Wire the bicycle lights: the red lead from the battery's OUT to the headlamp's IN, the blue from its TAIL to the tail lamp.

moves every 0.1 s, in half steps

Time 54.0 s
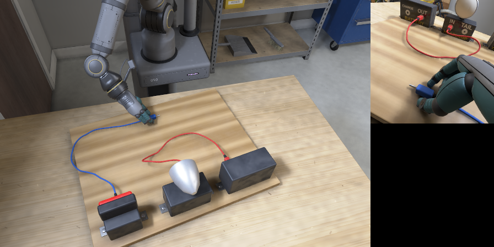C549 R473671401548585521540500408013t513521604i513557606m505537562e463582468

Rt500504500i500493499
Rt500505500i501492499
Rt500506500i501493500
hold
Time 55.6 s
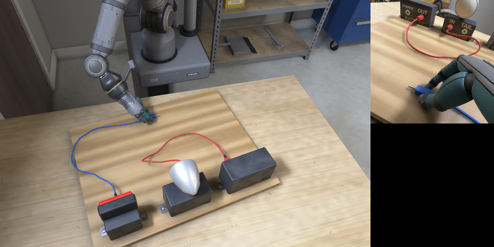C549 R473671401548585521539500408003t513527605i513549605m505537556e463582468

R503472493498510498500
R504466489498518498500
R504466487498526498500
R505466483497534496500
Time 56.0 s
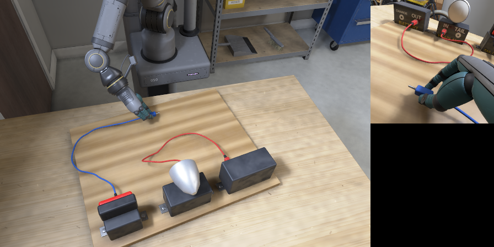C549 R474666400550585517532499405003t513527605i513549605m505537556e465580471

R506468479495542497500
R510470474495548497500
R513472469495550497500
R514472463495552495500
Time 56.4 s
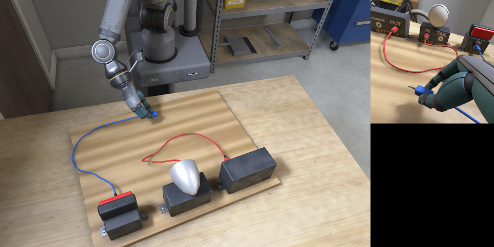C549 R475662395554584502509497400003t513527605i513549605m505537556e468577478

R517474456495552495500
R518476450497552494500
R522478443497552496500
R525480435497554496500
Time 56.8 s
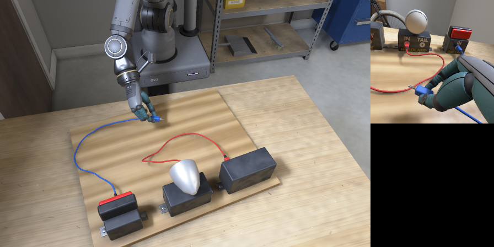C549 R478658388555582485481495402003t513527605i513549605m505537556e470576482

R528482426497554496500
R528486420499554496500t501507498i501493498m500500499
R530492416502552498500t501509497i501492497m500501498
R532496415504552497500t501510497i501490497
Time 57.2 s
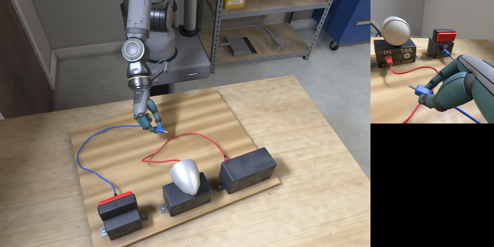C549 R482655375550581470454495411003t513527605i513549605m505537555e472577479

R532500415506552499500t501511497i502489496m500501498
R528502420506552499500t501512496i502488495
R523506425506552499500i502487495
R520510429504554501500t501513496i502488495
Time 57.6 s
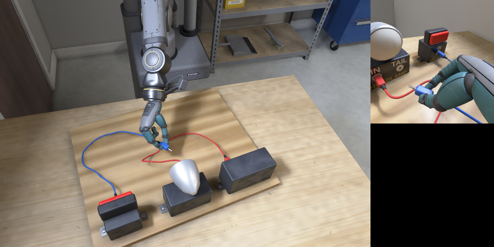C549 R486656363541582460432498427003t513527605i513548605m505538553e475580469

R517514438504554501500
R515516445504552501500t501511496i502489496
R510520456504548501500t501510497i501491497
R508522462504544501500t501506498i501494498
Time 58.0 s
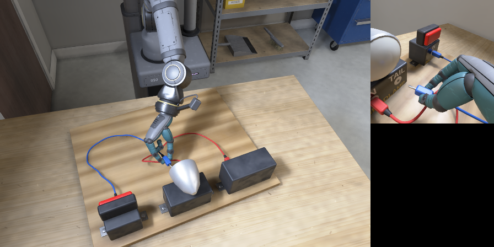C549 R488658353528583453414500449003t513527604i513548605m505538553e479586459

R505526471504536501500i501495498
R502528475504528501500m500499501
R501528482
R500524488500510500500
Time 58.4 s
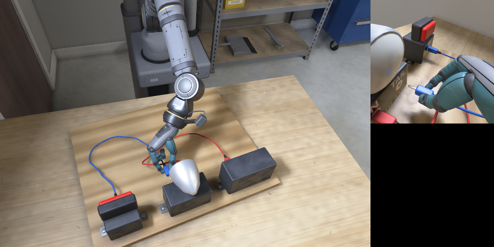C549 R489663349519585451407500464003t513527604i513549605m505537554e483592452

R499518494500504500500
hold
hold
hold
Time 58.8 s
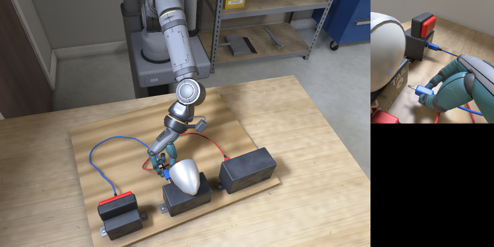C549 R489665348518585450406500466003t513527604i513549605m505537554e483593451

hold
R503496495
R506494491502498502500
R508494486
R507496484
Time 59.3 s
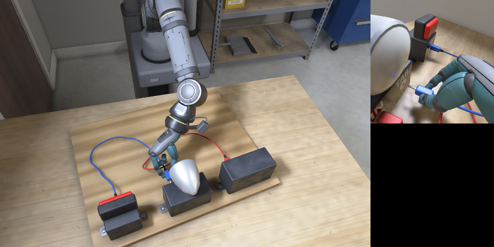C549 R490664347518585451406500465003t513527604i513549605m505537554e483594450

R505498485502500500500
R506500487
R504498489
R505500491
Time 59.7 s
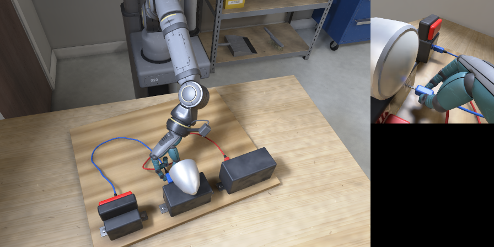C549 R491664345518586452406500465003t513527604i513549605m505537554e484596448

R503500493
R501500496
Rt502505499m500500501
hold
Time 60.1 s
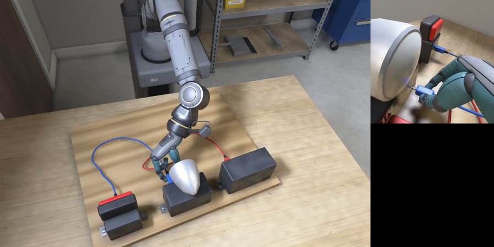C549 R491664344518586452406500465003t513527604i513549605m506537555e484597448

hold
R503500495t502510497i502490496
R505502493t502516495i502484494
R506502489t503520493i504480492m500500499
